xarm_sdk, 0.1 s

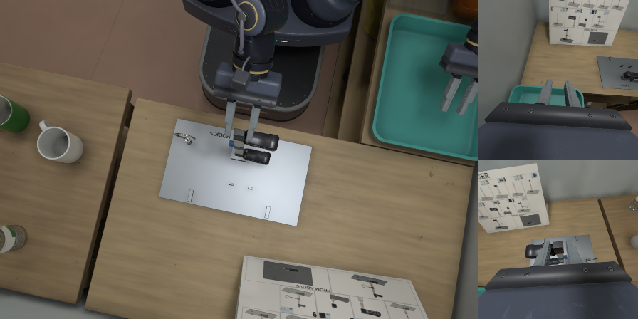R 507 11 312, 73 0 -68, 0 -100 0, 30. L 353 431 237, 77 0 -64, -1 -100 0, 24. Base. Camera 658 45 1104, -12 -3 -99, -21 98 0
right.set_servo_cartesian([507.3, 11.1, 311.7, 179.9, -46.9, -0.1])
right.set_gripper_position(235)
left.set_servo_cartesian([352.7, 431.3, 236.5, -179.6, -50.0, -0.7])
left.set_gripper_position(188)
base.move(0.0, 0.0, 0.0)

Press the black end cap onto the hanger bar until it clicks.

right.set_servo_cartesian([507.2, 11.1, 311.8, 180.1, -46.9, -0.2])
right.set_gripper_position(249)
left.set_servo_cartesian([352.8, 431.3, 236.4, -179.6, -50.0, -0.7])
base.move(0.0, 0.1, 0.0)
